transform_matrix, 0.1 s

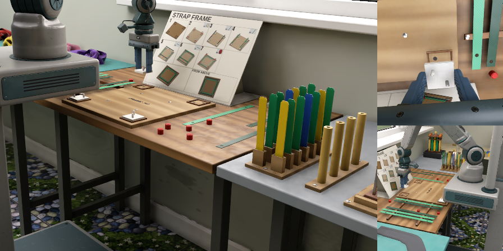R 483 66 83, 0 0 -100, -3 100 0, 45. Base. Camera -589 -1251 422, 67 68 -31, 72 -70 3
matrix: -1.000 -0.025 0.000 0.483 -0.025 1.000 -0.003 0.066 0.000 -0.003 -1.000 0.083; gripper: 0.045
base: 0.000 0.000 0.000

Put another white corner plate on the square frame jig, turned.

matrix: -1.000 -0.024 0.000 0.483 -0.024 1.000 -0.003 0.066 0.000 -0.003 -1.000 0.063; gripper: 0.035
